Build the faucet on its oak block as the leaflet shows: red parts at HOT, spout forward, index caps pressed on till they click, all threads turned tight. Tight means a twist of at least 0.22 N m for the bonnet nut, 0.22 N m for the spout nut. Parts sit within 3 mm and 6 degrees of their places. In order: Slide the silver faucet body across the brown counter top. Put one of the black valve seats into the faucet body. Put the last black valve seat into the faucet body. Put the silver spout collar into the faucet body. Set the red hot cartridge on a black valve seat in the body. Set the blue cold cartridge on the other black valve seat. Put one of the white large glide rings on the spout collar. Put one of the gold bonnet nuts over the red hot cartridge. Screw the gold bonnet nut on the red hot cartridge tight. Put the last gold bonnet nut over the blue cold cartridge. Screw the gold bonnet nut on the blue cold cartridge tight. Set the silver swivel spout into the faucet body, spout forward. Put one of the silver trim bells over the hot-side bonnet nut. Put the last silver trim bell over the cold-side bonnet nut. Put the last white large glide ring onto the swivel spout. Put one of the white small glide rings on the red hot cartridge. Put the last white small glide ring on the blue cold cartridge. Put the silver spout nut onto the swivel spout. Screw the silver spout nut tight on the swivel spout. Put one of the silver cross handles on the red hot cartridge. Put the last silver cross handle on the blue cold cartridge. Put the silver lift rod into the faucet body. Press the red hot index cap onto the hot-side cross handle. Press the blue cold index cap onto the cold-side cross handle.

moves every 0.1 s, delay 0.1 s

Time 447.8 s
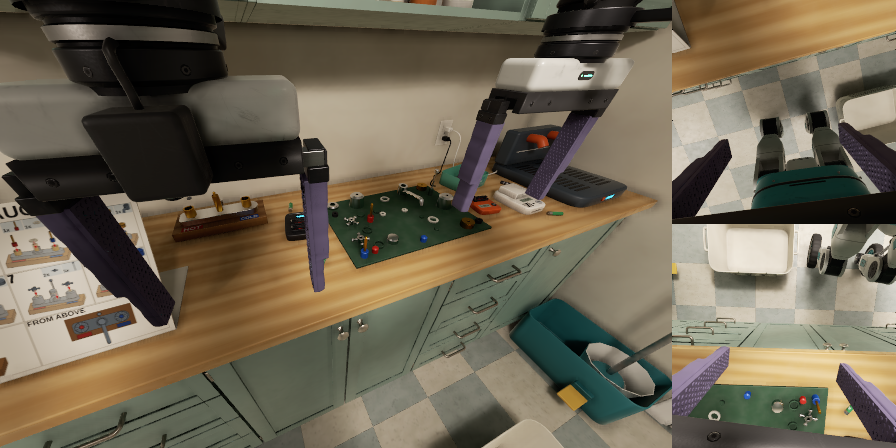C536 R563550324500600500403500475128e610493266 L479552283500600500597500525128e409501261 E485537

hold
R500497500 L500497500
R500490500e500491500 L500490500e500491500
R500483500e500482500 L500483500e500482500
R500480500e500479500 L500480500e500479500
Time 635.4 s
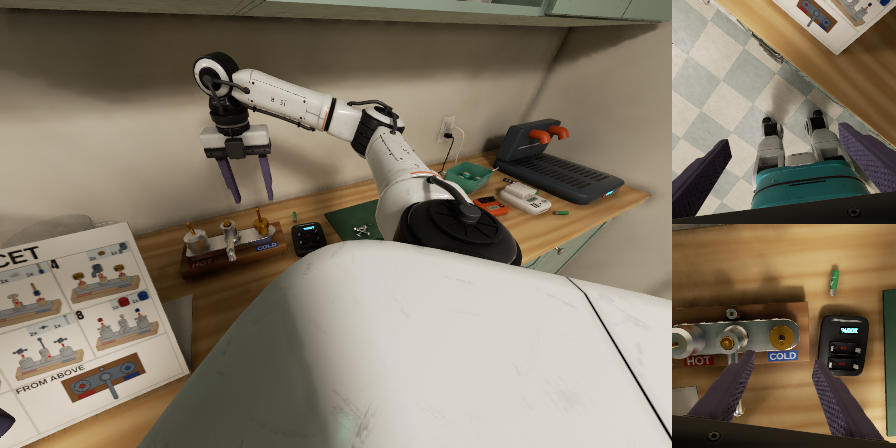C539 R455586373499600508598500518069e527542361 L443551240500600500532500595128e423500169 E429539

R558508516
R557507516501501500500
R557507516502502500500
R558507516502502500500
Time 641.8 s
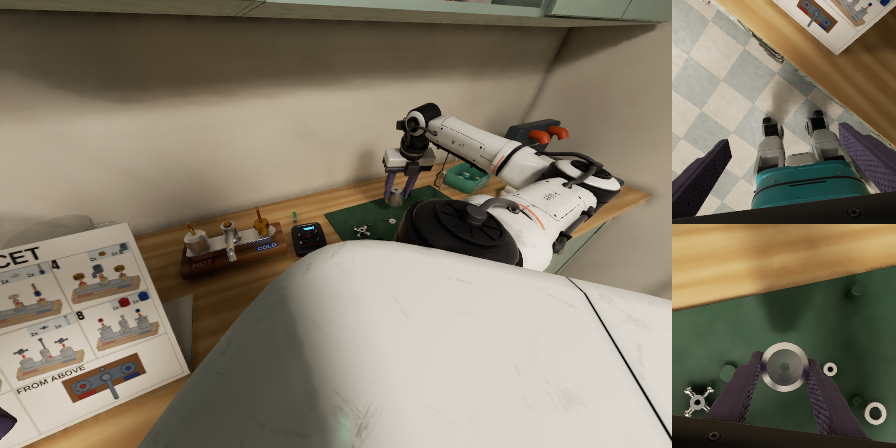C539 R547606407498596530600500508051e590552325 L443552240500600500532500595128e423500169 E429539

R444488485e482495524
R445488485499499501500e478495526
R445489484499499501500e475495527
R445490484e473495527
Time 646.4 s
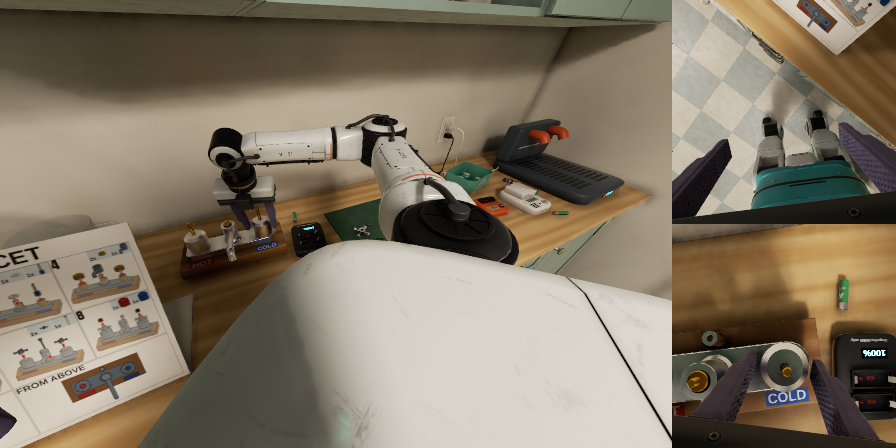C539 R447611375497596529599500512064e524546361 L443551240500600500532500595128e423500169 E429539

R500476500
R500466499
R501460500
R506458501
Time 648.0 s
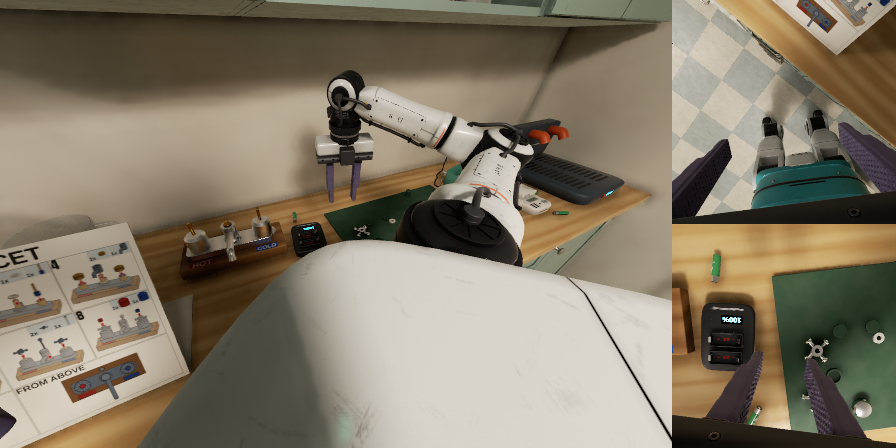C539 R509593382500599511598499517050e572547345 L443551240500600500532500595128e423500169 E429539

R558515507495499499500e529494472
R558517507495499499500e525490472 Le501499500
R559517507495499499500e520492475
R559516508495499499500e515500480
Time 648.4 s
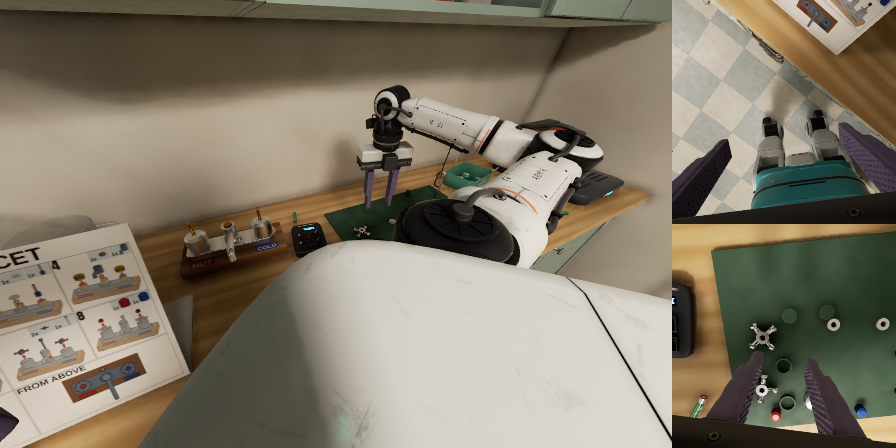C539 R535600386501600503598499519050e585543332 L443552240500600500532500595128e423500169 E429539

R558516508495498498500e511501484
R558517508495498498500e508501488
R558517507495499499500e505501492
R559517507495499499500e502501497
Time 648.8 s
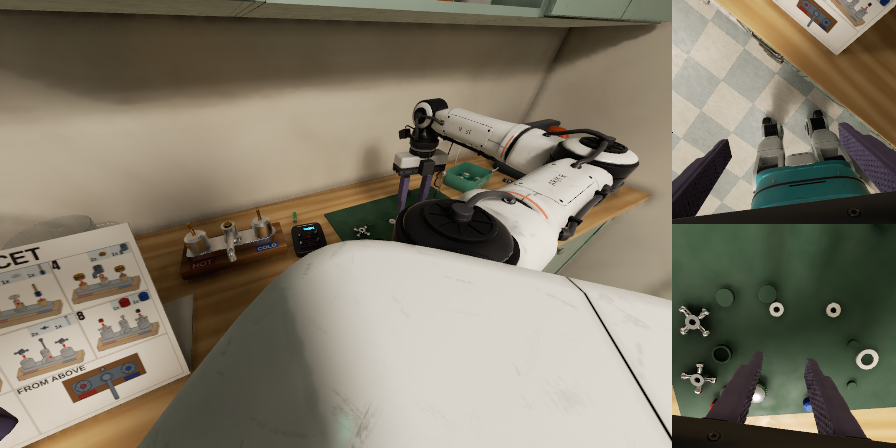C539 R564609389502600493598500521050e591544324 L443552240500600500532500595128e423500169 E429539

R558516507496498498500e500503501
R554516507496498498500
R548517507496499498500
R533517505497499499500
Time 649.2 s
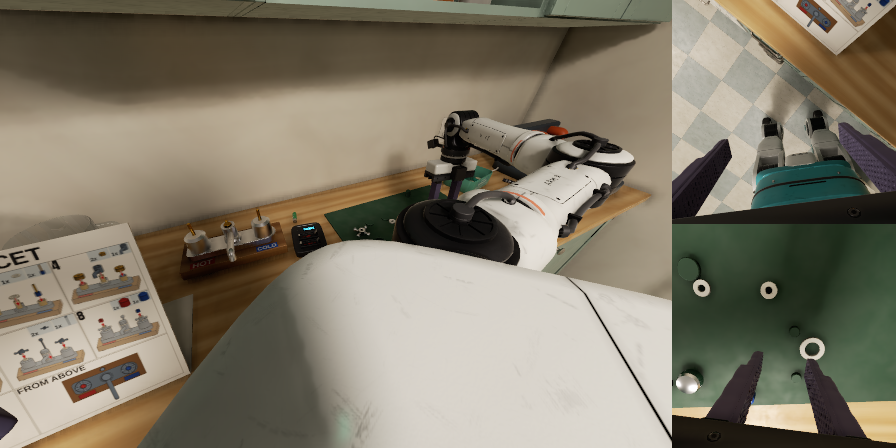C539 R585615392503599487597500523050e590545325 L443552240500600500532500595128e423500169 E429539

R518516503499499499500
R507510502
hold
hold
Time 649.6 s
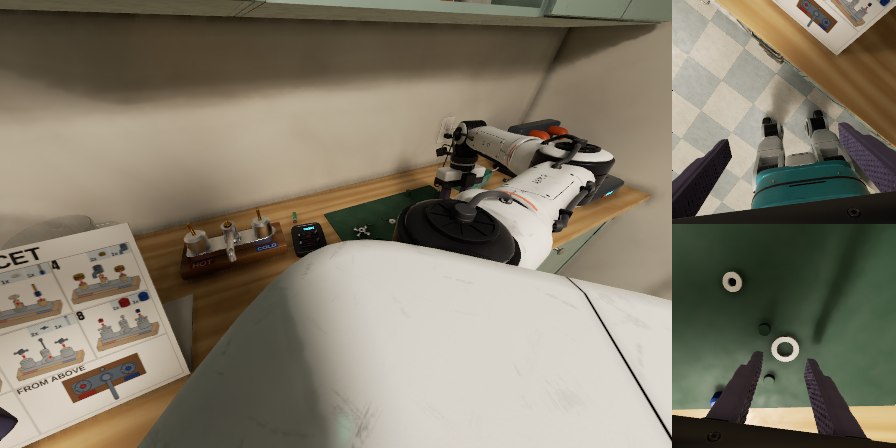C539 R593621393504599485597500524050e588546328 L443552240500600500532500595128e423500169 E429539

hold
hold
R500507501
R499514501500501500500
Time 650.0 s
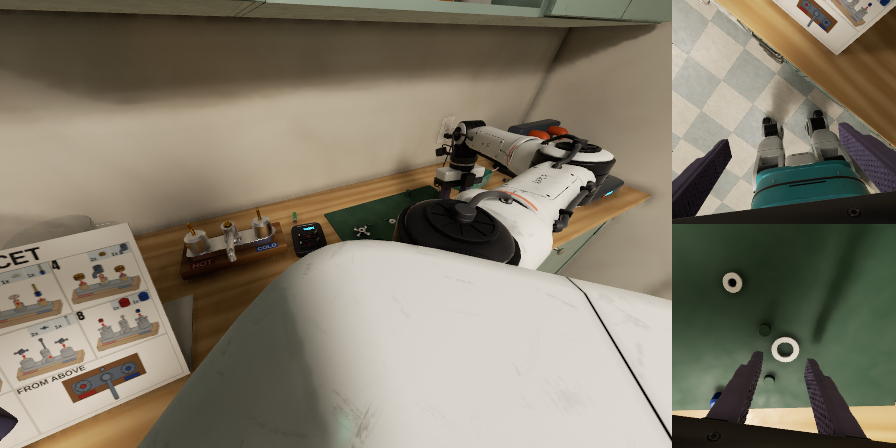C539 R593621393504599485597500524050e588546328 L443552240500600500532500595128e423500169 E429539

R499515502
R500512501
R500507500
hold
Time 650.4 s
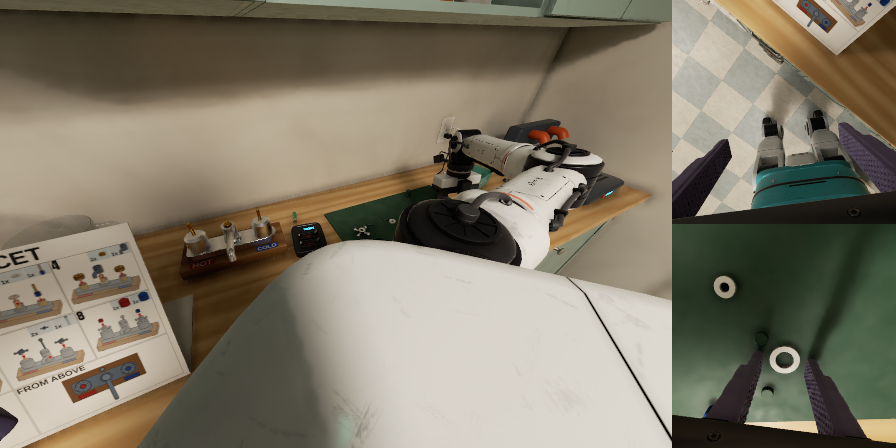C539 R592627393504599485597500523050e587548329 L443552240500600500532500595128e423500169 E429539

hold
R500500500500500500460
R500500500500500500460
R500500500500500500460
hold
R500500500500500500460
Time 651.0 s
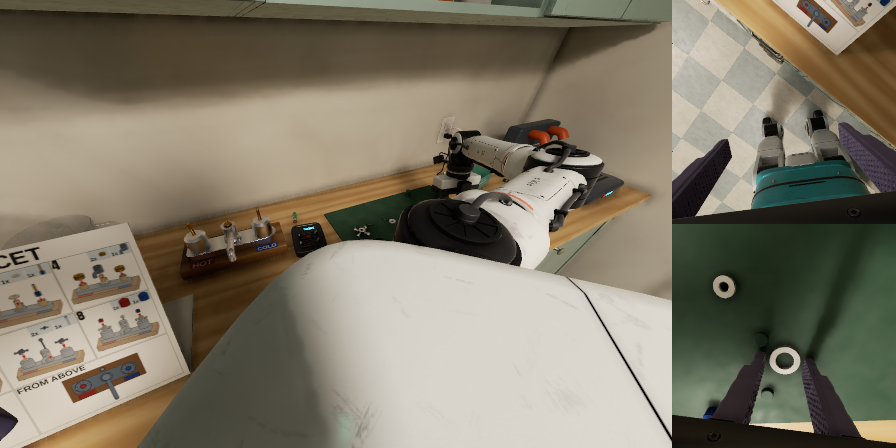C539 R592627393504599485597500523035e588549329 L443552240500600500532500595128e423500169 E429539

R500500500500500500490
R500500500500500500490
R500500500500500500490
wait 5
R494490499e502499497
R485481498e503495497
R470481495e503492497
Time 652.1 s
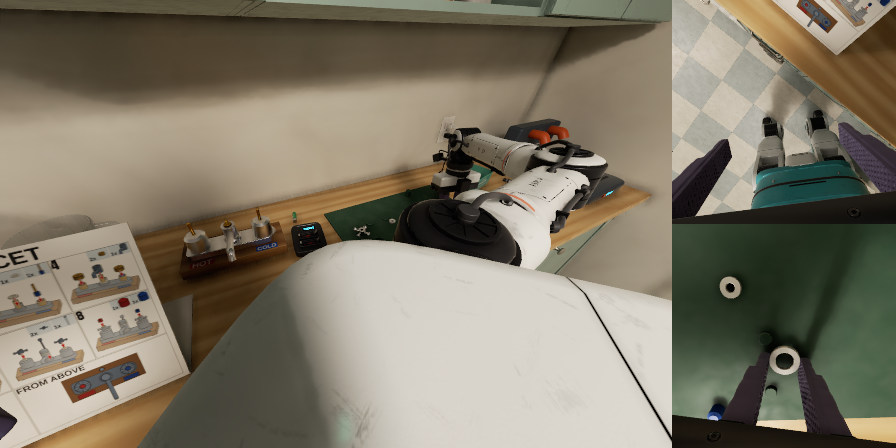C539 R589622393504599485597500523035e588547328 L443551240500600500532500595128e423500169 E429539

R455484492e502493498
R447485491500499500500e500497501
R444486490e498497504
R442486490e494498509
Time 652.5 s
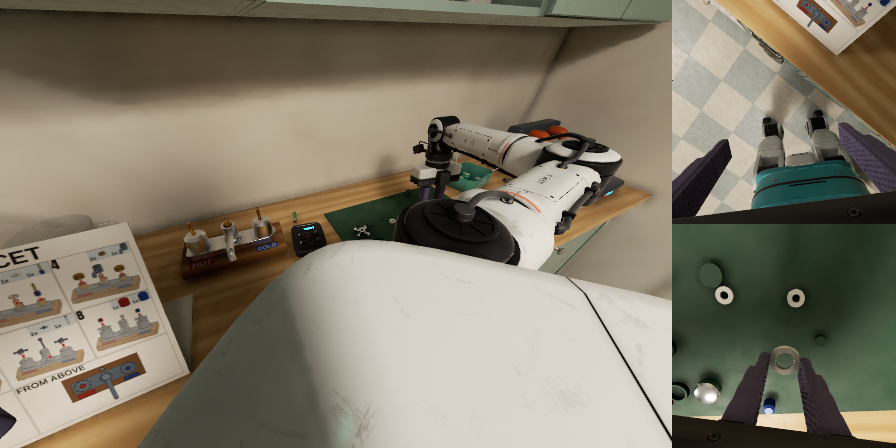C539 R571616390505599486597499524035e589545327 L443551240500600500532500595128e423500169 E429539

R443486490e491500513
R442486491499499501500
R443486491
R443486491
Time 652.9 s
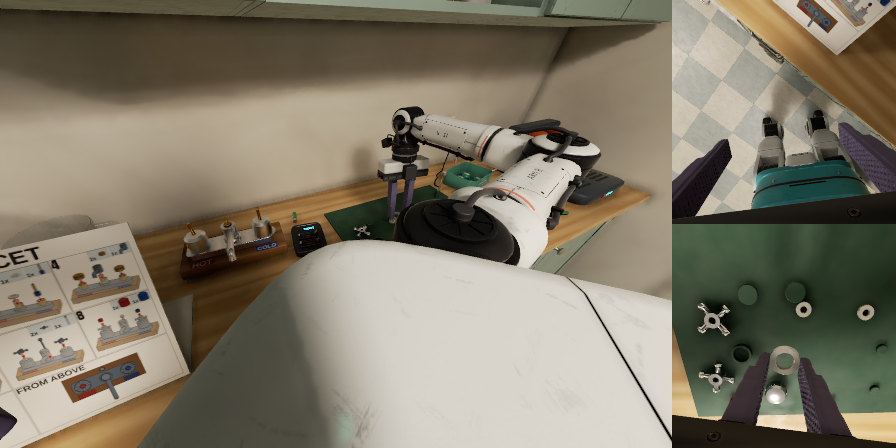C539 R542609385505599486597499525035e584544334 L443552240500600500532500595128e423500169 E429539

R443486490e478491522
R443486490e477493522
R443487490e472500524
R443487491500499501500e469502524
